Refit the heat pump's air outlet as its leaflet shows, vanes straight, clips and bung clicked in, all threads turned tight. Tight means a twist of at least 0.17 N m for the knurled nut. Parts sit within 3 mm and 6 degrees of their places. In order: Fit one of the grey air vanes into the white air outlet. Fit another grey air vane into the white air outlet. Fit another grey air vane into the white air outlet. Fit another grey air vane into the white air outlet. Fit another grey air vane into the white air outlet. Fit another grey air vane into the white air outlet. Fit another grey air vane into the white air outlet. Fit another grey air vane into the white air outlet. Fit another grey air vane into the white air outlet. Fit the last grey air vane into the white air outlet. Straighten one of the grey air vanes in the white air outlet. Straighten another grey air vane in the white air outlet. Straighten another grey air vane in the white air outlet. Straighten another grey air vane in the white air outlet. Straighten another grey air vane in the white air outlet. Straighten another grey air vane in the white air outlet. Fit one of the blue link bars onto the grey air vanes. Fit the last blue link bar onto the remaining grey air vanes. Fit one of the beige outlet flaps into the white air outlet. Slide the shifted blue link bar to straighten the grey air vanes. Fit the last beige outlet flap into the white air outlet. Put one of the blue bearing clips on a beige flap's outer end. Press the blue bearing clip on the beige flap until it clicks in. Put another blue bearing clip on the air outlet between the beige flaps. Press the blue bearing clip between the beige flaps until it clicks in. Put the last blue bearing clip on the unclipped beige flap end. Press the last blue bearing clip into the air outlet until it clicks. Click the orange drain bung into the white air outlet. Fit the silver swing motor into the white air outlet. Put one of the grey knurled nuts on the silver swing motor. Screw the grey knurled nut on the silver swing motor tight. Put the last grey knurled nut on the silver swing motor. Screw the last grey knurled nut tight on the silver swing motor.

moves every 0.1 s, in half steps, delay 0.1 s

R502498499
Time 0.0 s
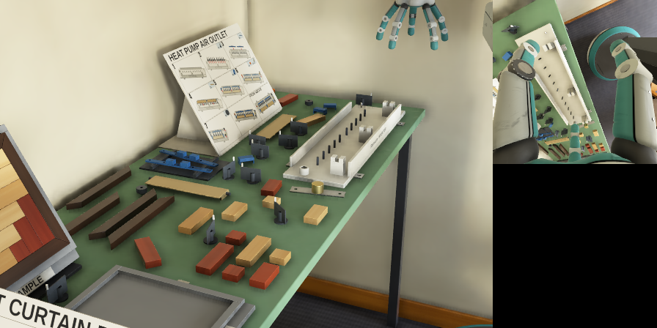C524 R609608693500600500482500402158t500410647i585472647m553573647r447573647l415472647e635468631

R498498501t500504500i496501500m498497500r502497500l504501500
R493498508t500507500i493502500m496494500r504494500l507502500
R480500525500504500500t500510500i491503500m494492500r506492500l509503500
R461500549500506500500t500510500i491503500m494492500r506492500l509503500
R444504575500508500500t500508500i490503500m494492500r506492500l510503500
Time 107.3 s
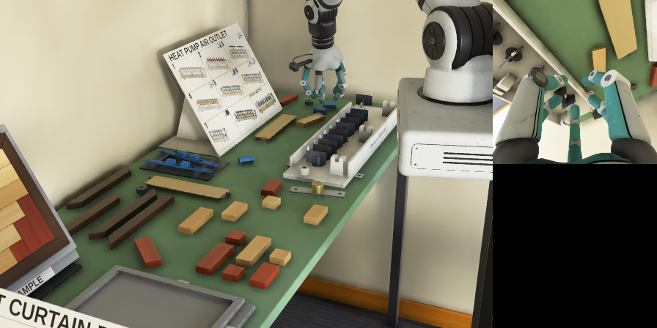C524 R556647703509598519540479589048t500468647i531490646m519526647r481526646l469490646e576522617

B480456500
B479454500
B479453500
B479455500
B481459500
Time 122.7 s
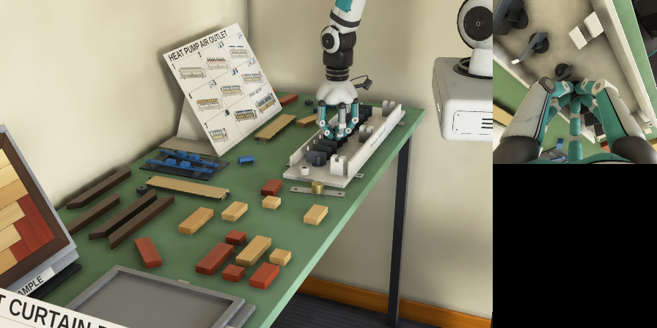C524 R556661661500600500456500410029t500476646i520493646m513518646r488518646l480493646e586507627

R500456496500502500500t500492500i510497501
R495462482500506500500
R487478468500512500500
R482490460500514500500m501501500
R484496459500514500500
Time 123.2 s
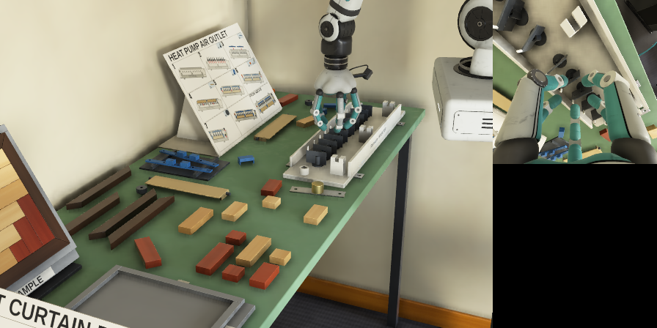C524 R553653656500600501450501413047t500468646i530490647m518526647r482526647l470490646e588502620

R490502471498510501500
R496504489498506501500
R501506497
R502506499
hold
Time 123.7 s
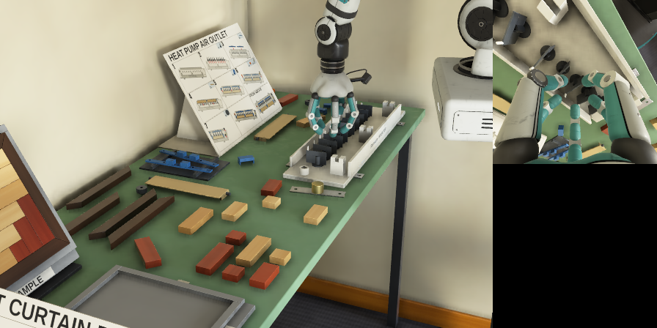C524 R552655652500600500445500416048t500468646i530490647m519526647r482526647l470490646e586502619

R500500500
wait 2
R502502499t500501500i499500500m499498500r501498500l501501500
R502506499t500504500i495501500m497496500r503495500l505502500
R502514499t500508500i492503500m495493500r505492500l508503500
R503520501t500510500i490503500m494491500r507491499l510503500
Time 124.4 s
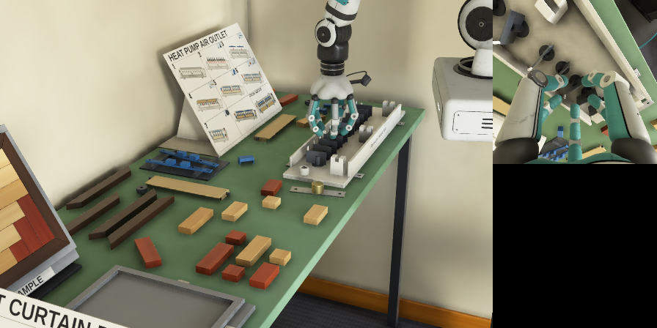C524 R551656652500600500445500416042t500471646i528491647m517524647r483523647l472491647e585503620

R503522501t500511500i489504500m493490500r507490499l511503500
R500522500t500511500i488504500m493490500l511504500
R502518499t500504501i495502500m496495500r503496500l505502500
R502514499t500504500i495502499m497496499r503496500l505502499
Rt500502499i496501498m497496498r502498499l504501498
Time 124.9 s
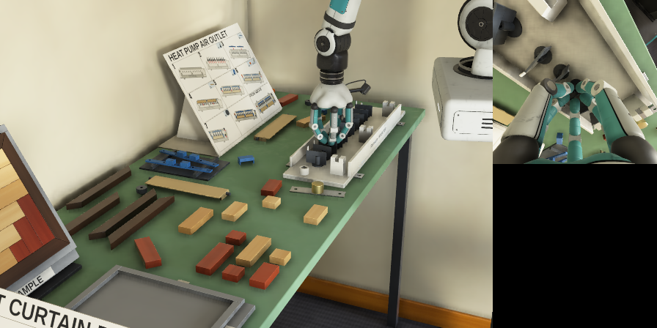C524 R551662652500600500445500416016t500484647i515495647m509513647r491513647l485495647e582507623

Rt500505497i492503496m495492495r504494496l508503496
Rt500508495i488504492m492489492r507490492l512504493
Rt500508495i487505491m491488491r508489491l512505492
Rt500501500i496502498m497495497r502496498l503502498
Rt500498501i500501500m499498499r500499500l499501500
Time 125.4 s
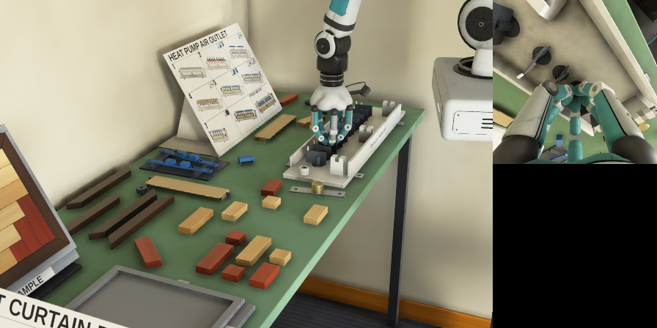C524 R551663652500600500445500416008t500489644i510496644m507510645r493510645l490496644e582507623

hold
hold
R503500501500486500500
R503500501500474500500
R502498499500480500500
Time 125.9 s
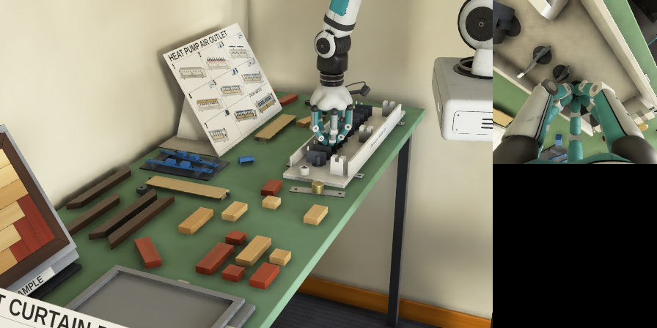C524 R551663652500600500449500414011t500487645i511495645m507511646r493511646l489496645e582507623

hold
hold
hold
Rt500499500i501501500m500498499r500499499l499501500
R503496501t500492501i508499501m505505500r495505500l492498501
